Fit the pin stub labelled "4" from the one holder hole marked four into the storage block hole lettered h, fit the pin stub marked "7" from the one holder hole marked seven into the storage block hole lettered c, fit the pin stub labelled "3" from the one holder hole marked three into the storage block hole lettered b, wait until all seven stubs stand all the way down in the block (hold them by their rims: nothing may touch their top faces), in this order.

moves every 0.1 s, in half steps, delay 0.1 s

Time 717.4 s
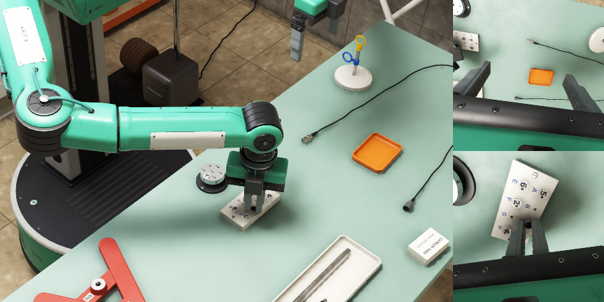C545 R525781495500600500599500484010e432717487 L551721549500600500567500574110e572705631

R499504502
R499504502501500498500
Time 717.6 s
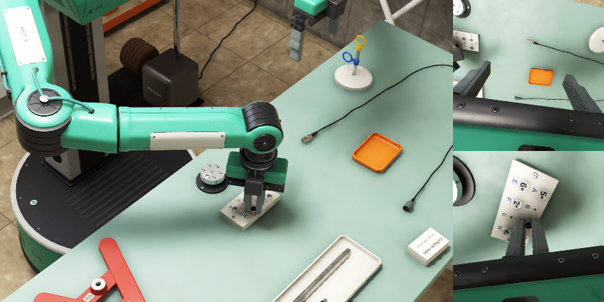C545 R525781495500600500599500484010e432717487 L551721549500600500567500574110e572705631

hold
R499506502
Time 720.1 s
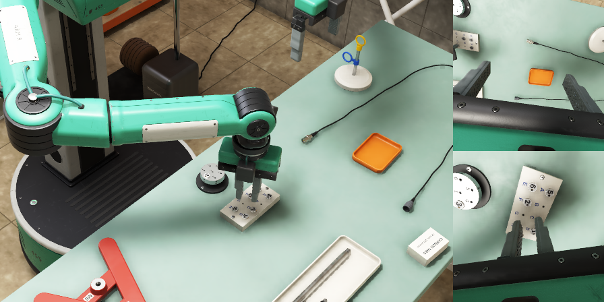C545 R520774499501600500597499475019e428715485 L551721549500600500567500574110e572705631

R431492559500516500500
R435498556500516500500
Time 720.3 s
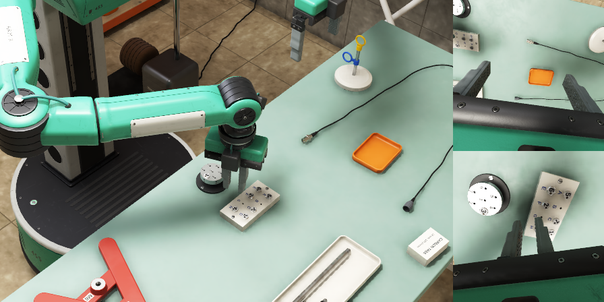C545 R513773504501600500595499469019e423715484 L551721549500600500567500574110e572705631

R444504546502516501500
R461508534500516503500
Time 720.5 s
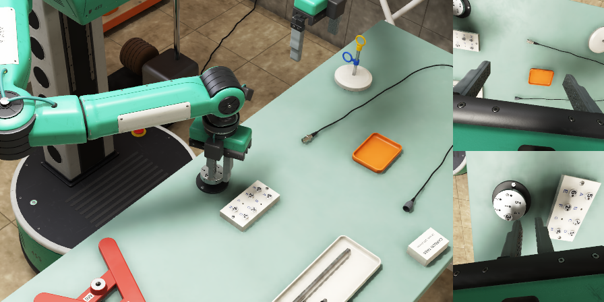C545 R506773510501600500593499463019e418716483 L551721549500600500567500574110e572705631

R476510522500514503500
R489508512500510500500
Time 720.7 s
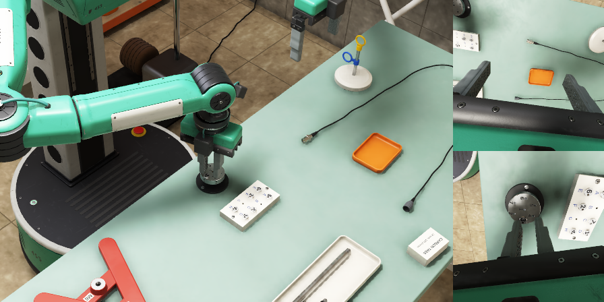C545 R503774513500600500591500458019e415716482 L551721549500600500567500574110e572705631

hold
R498498503
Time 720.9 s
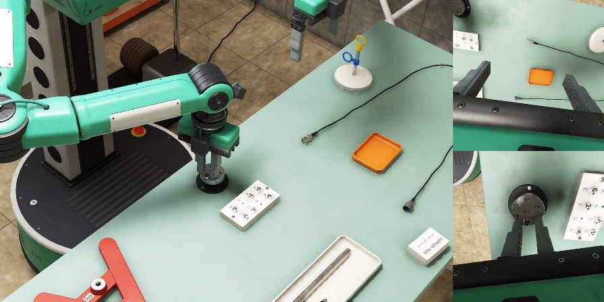C545 R502775514500600500589499455019e414717482 L551721549500600500567500574110e572705631

hold
hold
R499502502
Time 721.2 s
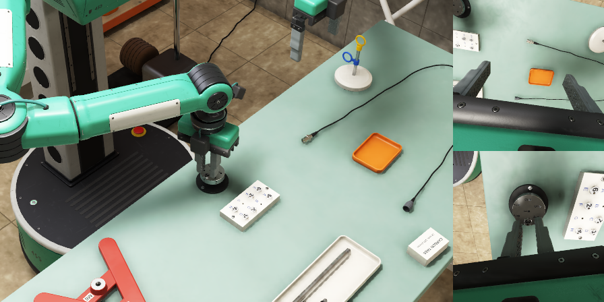C545 R502775514500600500589500455019e414717482 L551721549500600500567500574110e572705631

R496506502
R496508502
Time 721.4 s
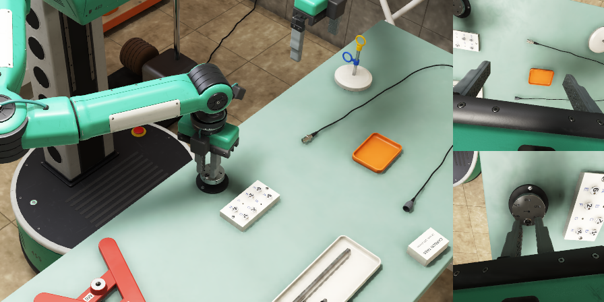C545 R502776514500600500589500455019e414717482 L551721549500600500567500574110e572705631

R497508500
R499506502
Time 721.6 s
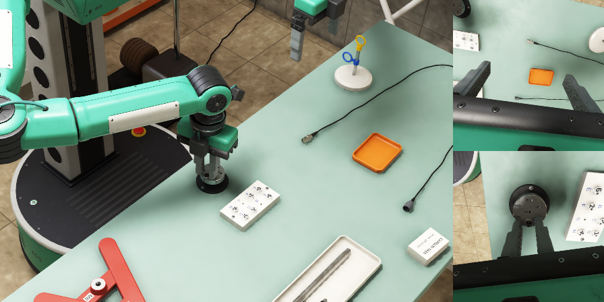C545 R501777514500600500589500455019e413718482 L551721549500600500567500574110e572705631

R499504502
R499502502
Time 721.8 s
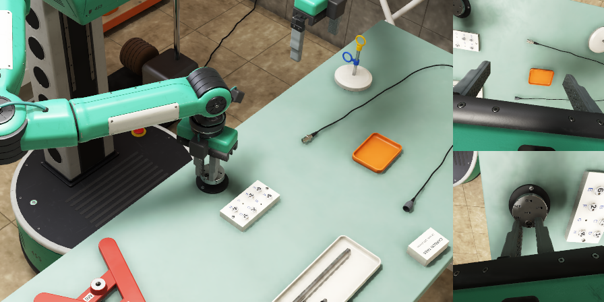C545 R501778514500600500589500455019e413718482 L551721549500600500567500574110e572705631

R499502502
R499502502
R499498502
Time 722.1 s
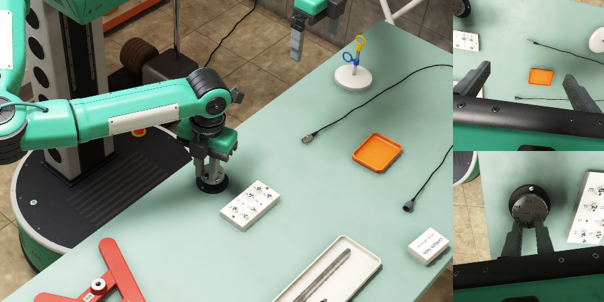C545 R501778514500600500589500455019e413718482 L551721549500600500567500574110e572705631

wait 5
R500498503500500500480
hold
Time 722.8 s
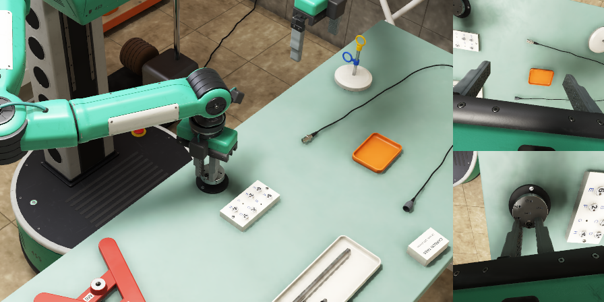C545 R501778514500600500589500455019e413718482 L551721549500600500567500574110e572705631

hold
hold
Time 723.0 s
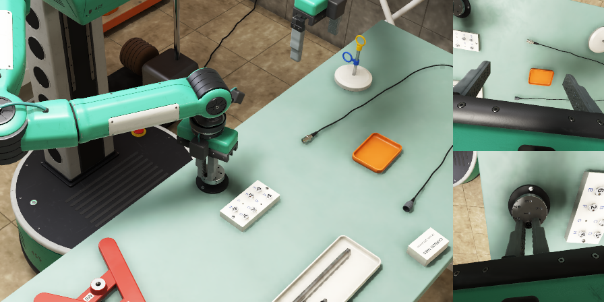C545 R501778514500600500589500455011e413718483 L551721549500600500567500574110e572705631

hold
R499494502
R499490502
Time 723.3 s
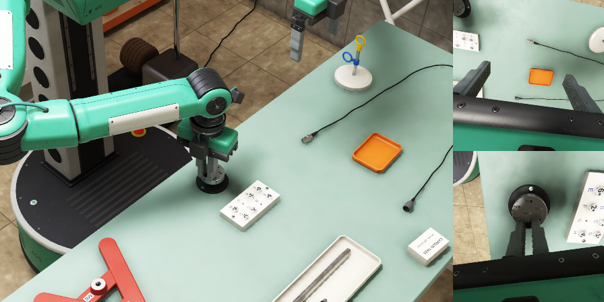C545 R501778514500600500589500455010e413718483 L551721549500600500567500574110e572705631

R499484502
R500482503
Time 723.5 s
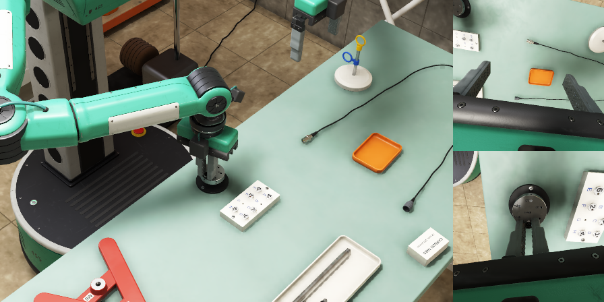C545 R501777514500600500589500455010e413718482 L551721549500600500567500574110e572705631

R510480497500506500500
R523482489500512500500
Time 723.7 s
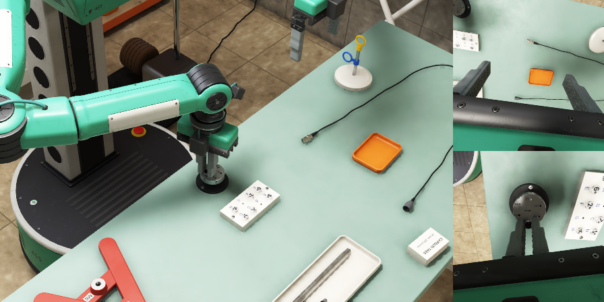C545 R502775514500600500589500454010e413717482 L551721549500600500567500574110e572705631

R540484479500514500500
R555488468500514500500
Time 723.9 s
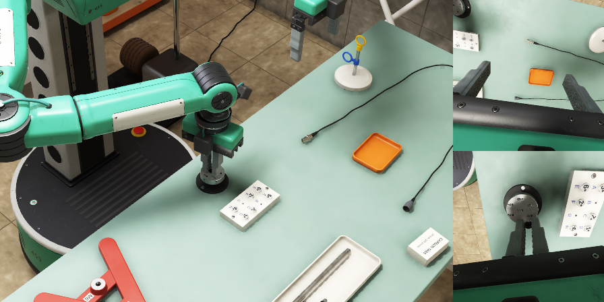C545 R505773512500600500586500450010e415717483 L551721549500600500567500574110e572705631

R571496460500514500500
R579504456498514499500
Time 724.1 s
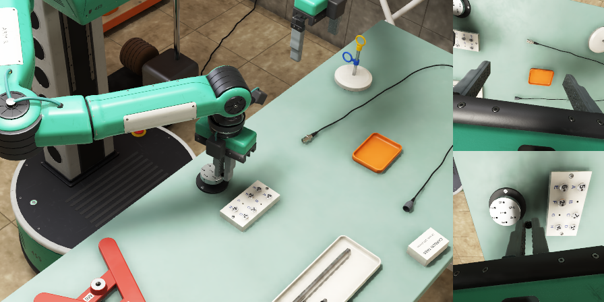C545 R512772508500600501584501445010e420716483 L551721549500600500567500574110e572705631

R570510461498512499500
R555514471498512499500
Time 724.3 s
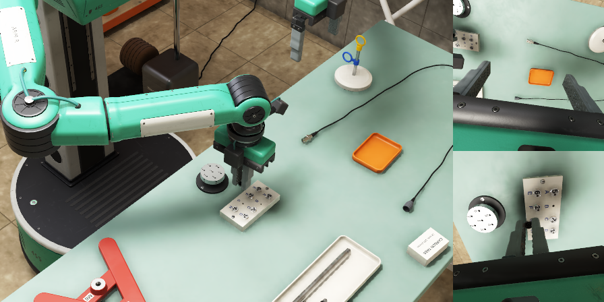C545 R521773503500600501581501441010e427716485 L551721549500600500567500574110e572705631

R534516480498514499500
R516518492498514499500
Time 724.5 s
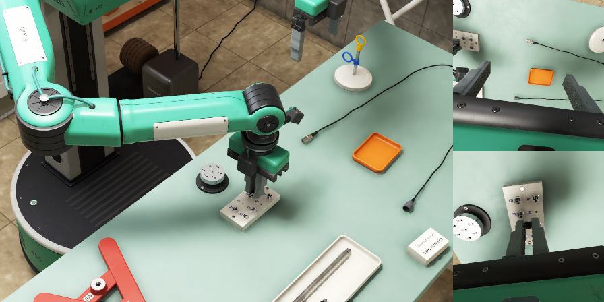C545 R526775500500600501578501437010e432717487 L551721549500600500567500574110e572705631

R505512496
hold
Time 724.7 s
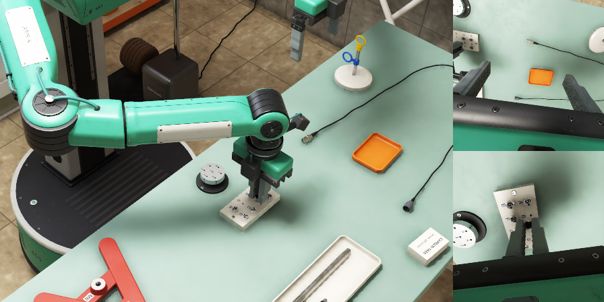C545 R527777499500600500574500433010e434718488 L551721549500600500567500574110e572705631

hold
hold
R505500504
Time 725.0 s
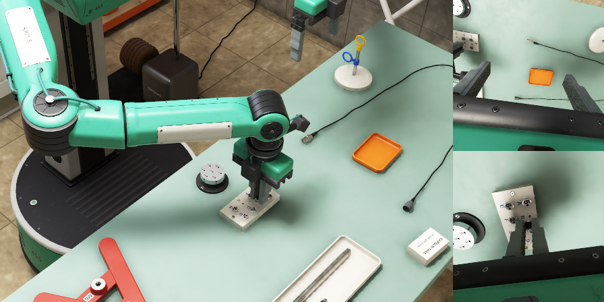C545 R528777499500600500574500433010e434718488 L551721549500600500567500574110e572705631

R508504506
R506506505
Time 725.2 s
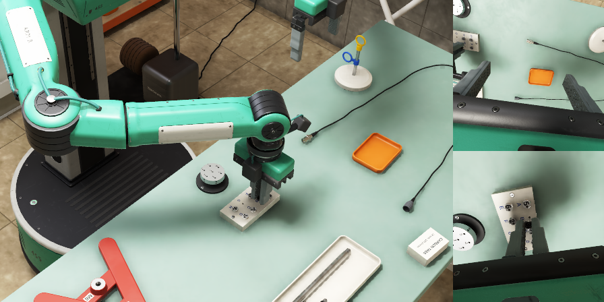C545 R528778499500600500575500433010e435718489 L551721549500600500567500574110e572705631

R502506501
R499506502
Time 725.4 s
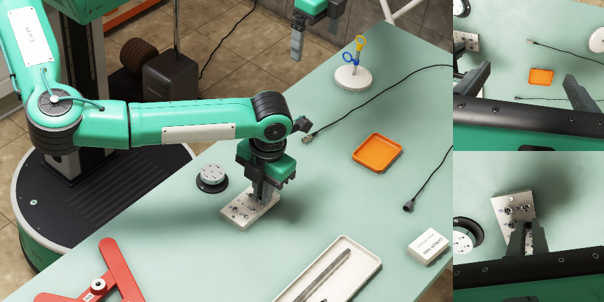C545 R529779500500600500574500433010e436719489 L551721549500600500567500574110e572705631

R499506502
R499504502
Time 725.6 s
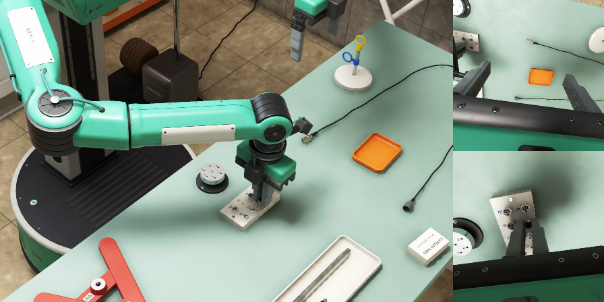C545 R529780500500600500574500433010e436719489 L551721549500600500567500574110e572705631

hold
R499504502
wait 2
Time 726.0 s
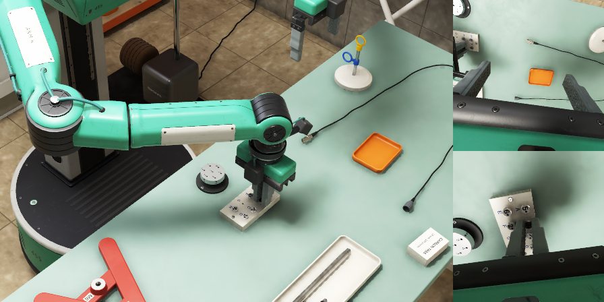C545 R529780500500600500574500433010e436719489 L551721549500600500567500574110e572705631

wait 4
R499502502
R500502500
R498502499
R496502502
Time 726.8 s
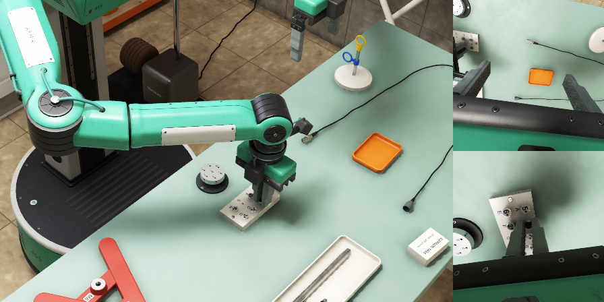C545 R529780499500600500574500433010e436719489 L551721549500600500567500574110e572705631

hold
R495502504
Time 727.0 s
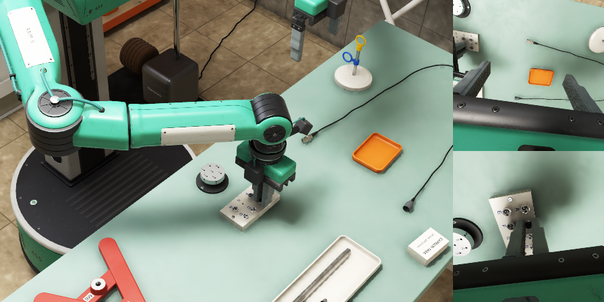C545 R529780499500600500574500433010e436719489 L551721549500600500567500574110e572705631

hold
R499502504
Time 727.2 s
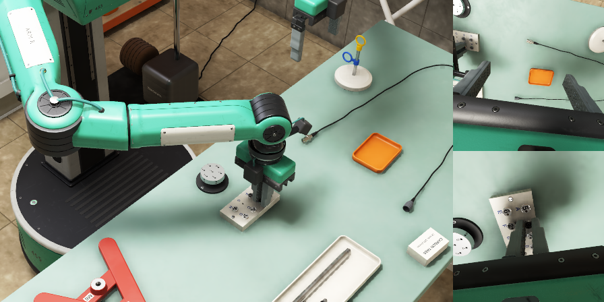C545 R529780499500600500574500433010e436719489 L551721549500600500567500574110e572705631

hold
hold
R499504502
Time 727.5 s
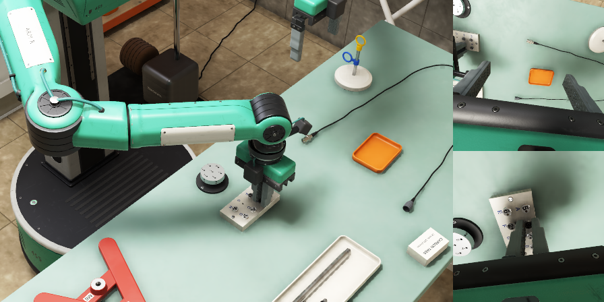C545 R529780499500600500574500433010e436719489 L551721549500600500567500574110e572705631

hold
hold
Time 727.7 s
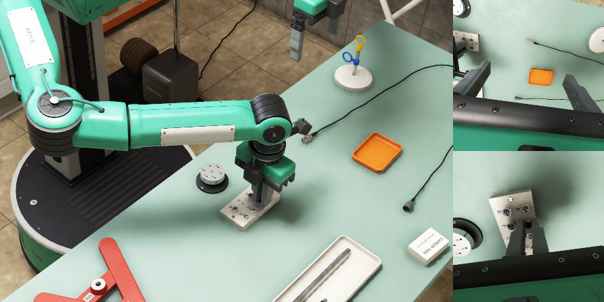C545 R529780499500600500574500433010e436719489 L551721549500600500567500574110e572705631

hold
R500498503498502499500
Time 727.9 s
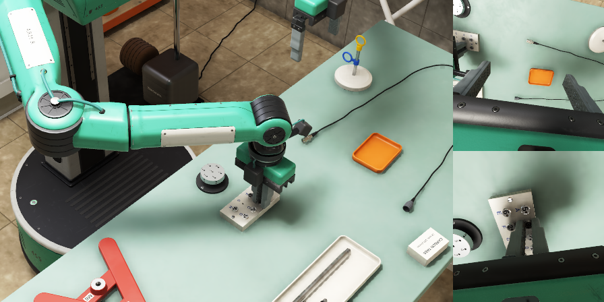C545 R529781499500600500574500433010e436720489 L551721549500600500567500574110e572705631

R500500503
R499502502
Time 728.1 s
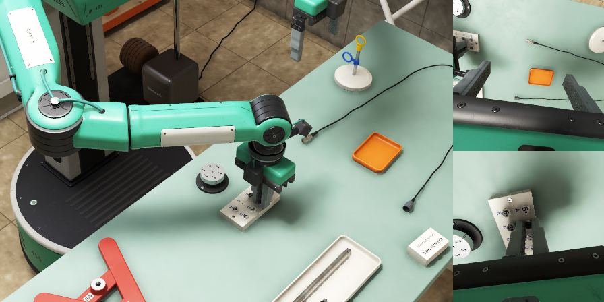C545 R529781499500600499574499433010e436720489 L551721549500600500567500574110e572705631

R499504502
hold
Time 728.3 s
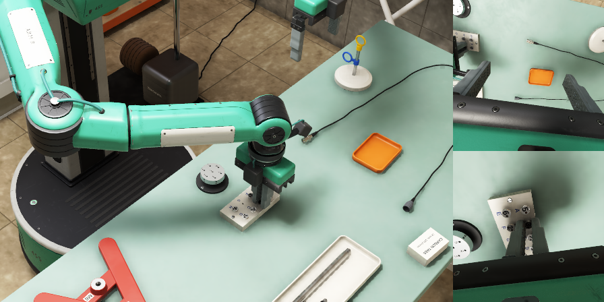C545 R529781499500600499574499433010e436720489 L551721549500600500567500574110e572705631

R499504502
hold
R499506502
hold
R499504502
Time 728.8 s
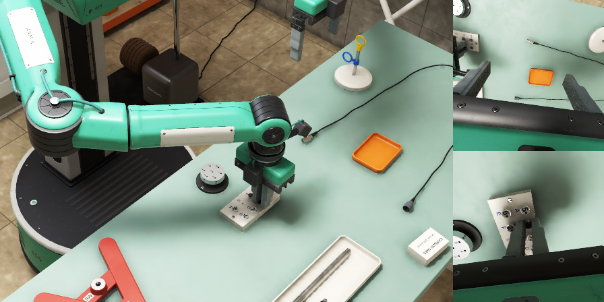C545 R529781499500600499574499433010e436720489 L551721549500600500567500574110e572705631

R499504502498500499500
hold
R499502502
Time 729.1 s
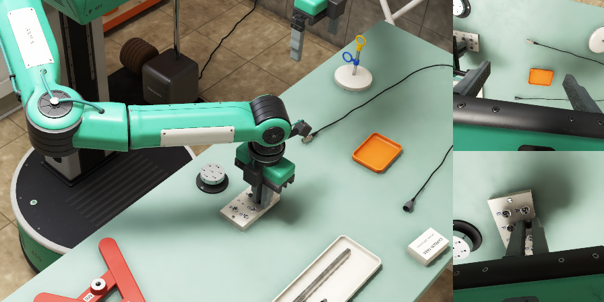C545 R529781499501600499574499433010e436720489 L551721549500600500567500574110e572705631

hold
R499498502
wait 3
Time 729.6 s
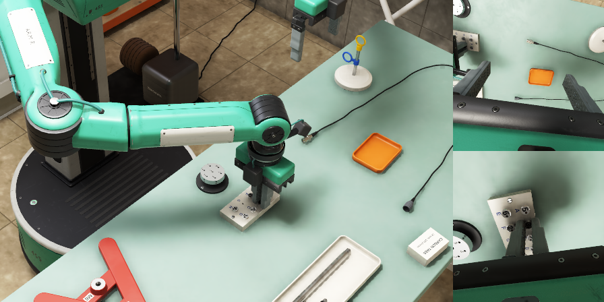C545 R529781499501600499574499433010e436720489 L551721549500600500567500574110e572705631

hold
R499498502500500500515
R499498502500500500505
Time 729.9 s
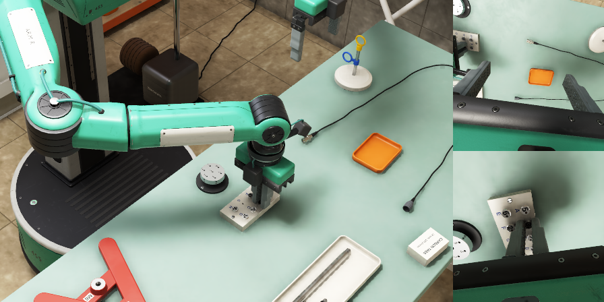C545 R529781499501600499574499433010e436720489 L551721549500600500567500574110e572705631

hold
R498496503
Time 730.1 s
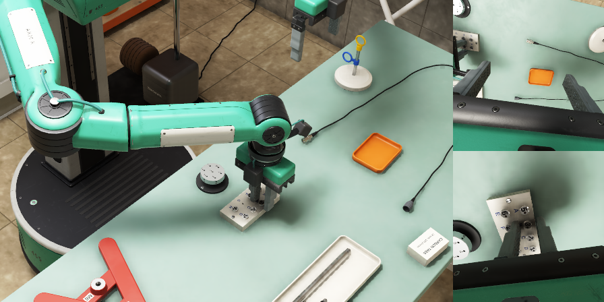C545 R529781499501600499574498433025e436720489 L551721549500600500567500574110e572705631

R498492503
R496486505
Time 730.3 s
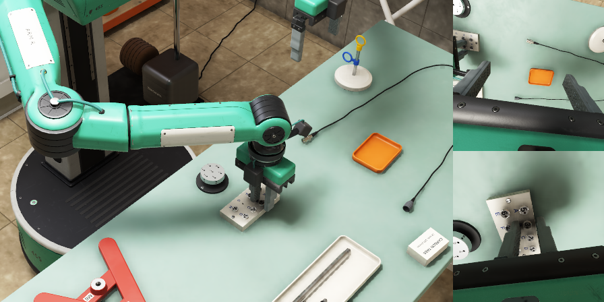C545 R529781499501600499574498433025e436720489 L551721549500600500567500574110e572705631

R496478505
R498470503
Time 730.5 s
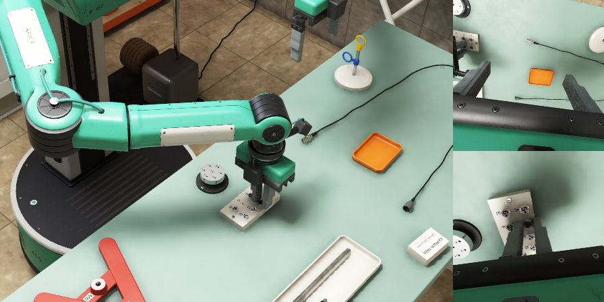C545 R529780499501600499574498433015e435719489 L551721549500600500567500574110e572705631

R497464500
R494452501
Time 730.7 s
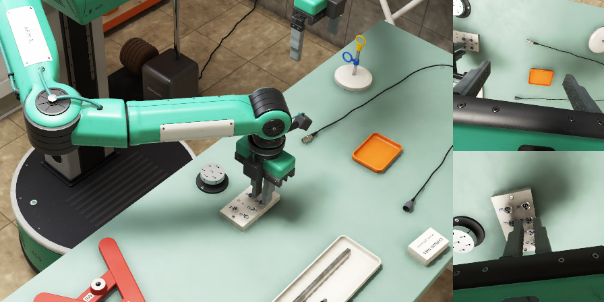C545 R529776500501600499574498433015e435718489 L551721549500600500567500574110e572705631

R490438503
R486426505
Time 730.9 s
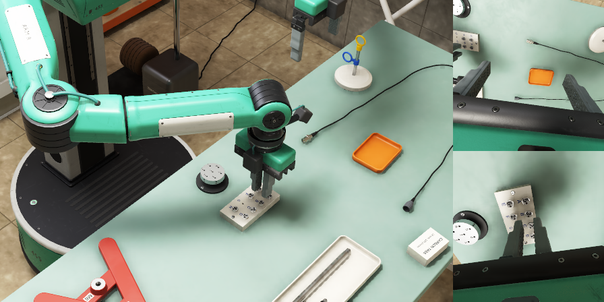C545 R528770499501600499574499433015e435716488 L551721549500600500567500574110e572705631

R481420506
R482424504
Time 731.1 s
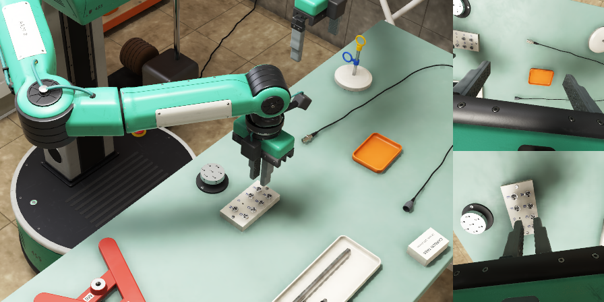C545 R527762500501600499574498433015e434712487 L551721549500600500567500574110e572705631

R485434504
R490446503
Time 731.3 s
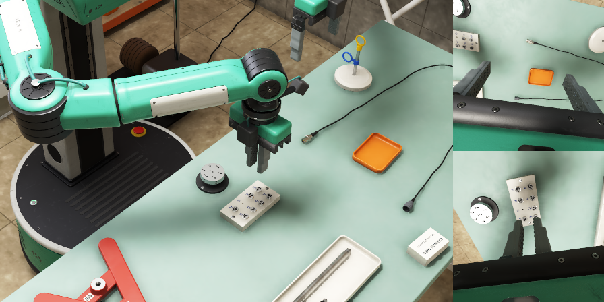C545 R525754500501600499574498433015e432708486 L551721549500600500567500574110e572705631

R495458504
R496474502
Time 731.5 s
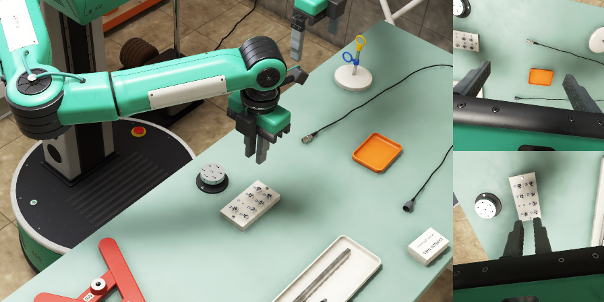C545 R524749500501600499574498433015e432706485 L551721549500600500567500574110e572705631

R499490502
hold
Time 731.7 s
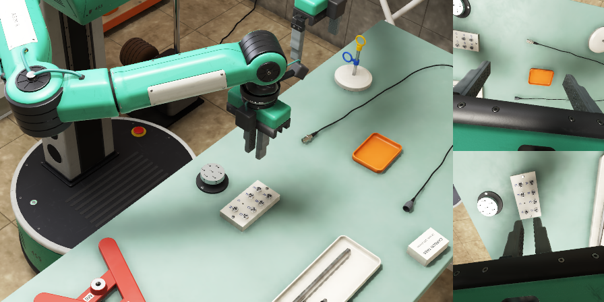C545 R524747500501600499574499433015e432704485 L551721549500600500567500574110e572705631

R499498502
hold
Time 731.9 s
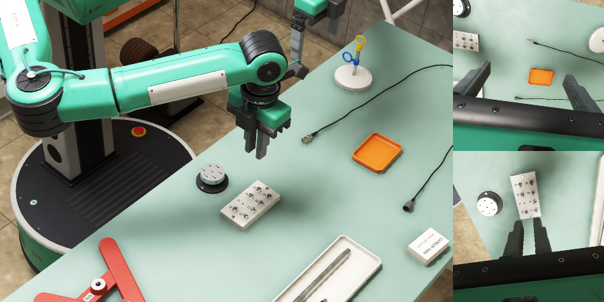C545 R524747500501600499574499433015e432704485 L551721549500600500567500574110e572705631

hold
hold
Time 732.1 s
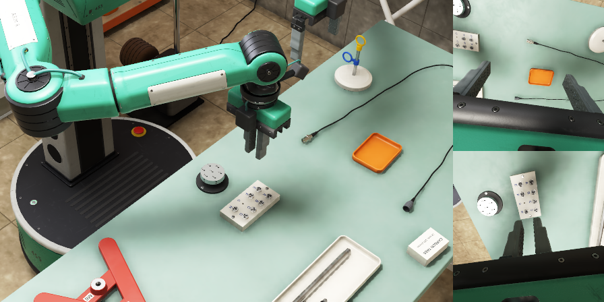C545 R524747500501600499574499433015e432704485 L551721549500600500567500574110e572705631

hold
hold
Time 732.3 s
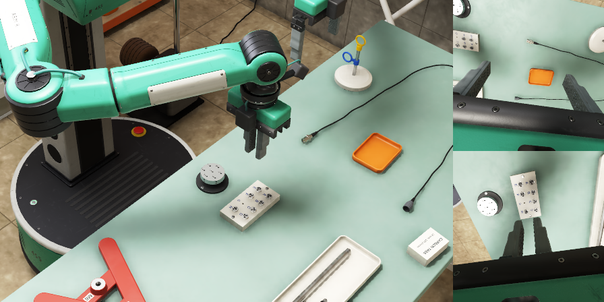C545 R524747500501600499574499433015e432704485 L551721549500600500567500574110e572705631

hold
hold
